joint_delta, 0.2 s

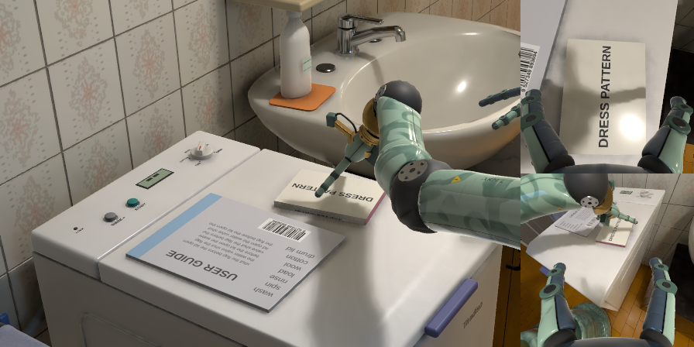R joints -13 55 30 143 77 -59 94, 342 -205 150, 71 53 -47, 55 -83 -11, 83, tips 0 -50 96, 0 49 97. L joints 76 -10 -73 53 -152 81 -19, 543 -94 40, 58 10 -81, 17 -99 0, 83, tips 0 66 85, 0 -66 86. Torso joints 342. Camera -82 900 701, 53 -69 -49, -81 -59 -5

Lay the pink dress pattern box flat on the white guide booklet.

L506492489482510496507500t500500500i500500501
